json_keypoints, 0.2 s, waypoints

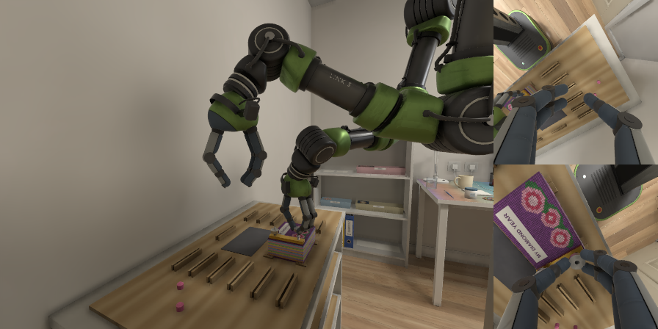R 414 134 110, -5 0 -100, -91 42 4, 14, tips 0 -16 144, 12 15 146, -12 15 146. L 459 378 286, 0 -1 -100, 66 75 -1, 23, tips 0 20 146, 12 -20 147, -12 -20 146. Base. Camera 242 731 357, 48 -87 -11, -88 -48 -3
{"right": {"points": [419.7, 133.6, 229.5, 429.5, 126.6, 108.9, 398.8, 141.0, 110.4], "thumb": [0.0, -16.1, 144.4], "index": [11.5, 15.0, 145.7], "middle": [-11.5, 15.0, 145.8]}, "left": {"points": [459.2, 378.6, 405.7, 473.1, 393.7, 285.5, 444.6, 361.5, 285.8], "thumb": [0.0, 20.5, 145.6], "index": [11.5, -19.6, 147.0], "middle": [-11.5, -19.7, 146.2]}, "base": [0.0, 0.0, 0.000]}

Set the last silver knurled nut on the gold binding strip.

{"right": {"points": [419.9, 133.3, 227.2, 423.4, 129.4, 106.9, 405.3, 137.8, 107.7], "thumb": [0.0, -4.3, 139.9], "index": [11.5, 3.4, 141.1], "middle": [-11.5, 5.1, 141.9]}, "left": {"points": [459.2, 378.2, 405.8, 473.0, 393.3, 285.6, 444.6, 361.2, 286.0], "thumb": [0.0, 20.4, 144.9], "index": [11.5, -19.6, 147.2], "middle": [-11.5, -19.6, 146.7]}}
